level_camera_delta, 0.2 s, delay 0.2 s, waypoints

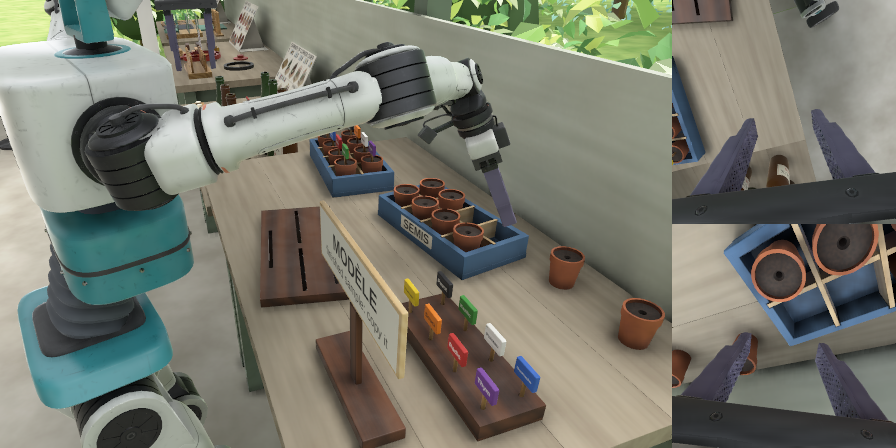R 310 446 856, 41 91 -6, 15 0 99, 77. L -327 240 1201, 0 100 0, -98 0 -22, 65. Base. Camera 563, -1 49 87, 100 2 0

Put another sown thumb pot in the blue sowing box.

R539499464500504500500 L499500499500500500500 B500500500
